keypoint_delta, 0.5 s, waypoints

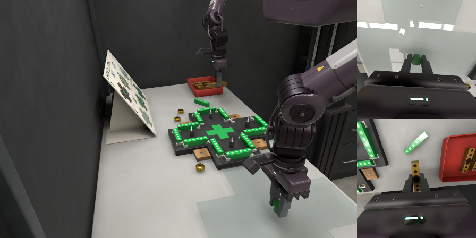R 162 411 1124, 0 100 0, -19 0 98, 17. L 211 472 432, 0 100 0, -20 0 98, 25. Base. Camera 511, -3 46 89, 100 6 0

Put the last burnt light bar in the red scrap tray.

R464514628499500509502499493 L499499500506499476496499524 B500500500
